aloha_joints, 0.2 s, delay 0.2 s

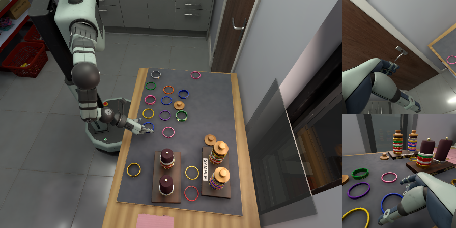R joints 149 68 -73 118 -74 21 -27, 290 -504 46, 63 37 -68, 51 -86 0, 58, tips 12 -8 104, 13 88 104, 5 37 62, -8 34 55. L joints 153 2 64 78 72 -31 -16, 499 9 432, 0 0 -100, -100 0 0, 81, tips 13 10 103, 18 -89 104, 3 -89 105, -11 -90 102. Torso joints 762. Base. Camera 312 -1023 893, 11 55 -83, 98 -18 1
[2.676, 0.043, 1.119, 1.354, 1.250, -0.539, -0.277, 1.00, 0.013, 0.010, 0.103, 0.018, -0.089, 0.104, 0.003, -0.089, 0.105, -0.011, -0.090, 0.102, 2.593, 1.195, -1.276, 2.061, -1.293, 0.363, -0.467, 0.72, 0.012, -0.008, 0.104, 0.013, 0.088, 0.104, 0.005, 0.037, 0.062, -0.008, 0.034, 0.055, 0.762, 0.000, 0.000, 0.000]

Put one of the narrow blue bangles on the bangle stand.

[2.677, 0.042, 1.119, 1.354, 1.251, -0.539, -0.277, 1.00, 0.013, 0.010, 0.103, 0.018, -0.089, 0.104, 0.003, -0.089, 0.105, -0.011, -0.090, 0.102, 2.588, 1.215, -1.280, 2.050, -1.303, 0.352, -0.486, 0.72, 0.013, -0.009, 0.104, 0.013, 0.087, 0.104, 0.005, 0.037, 0.061, -0.008, 0.034, 0.055, 0.762, 0.000, 0.000, 0.000]
